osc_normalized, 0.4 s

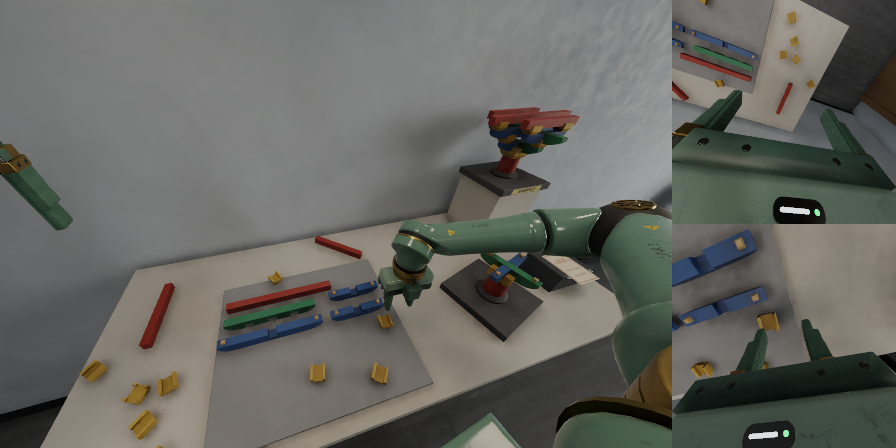R 379 -306 92, 0 -1 -100, -20 -98 1, 48. L 471 249 440, 0 0 -100, 0 100 0, 110. Base. Head -23 38. Camera 141 -34 599, 73 -31 -62, -39 -92 0

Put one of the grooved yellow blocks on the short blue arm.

[-0.002, 0.136, -0.109, 0.000, 0.003, -0.037, 0.12, 0.000, 0.000, 0.000, 0.000, 0.000, 0.000, -1.00, 0.000, 0.000, 0.000, 0.000, 0.000]
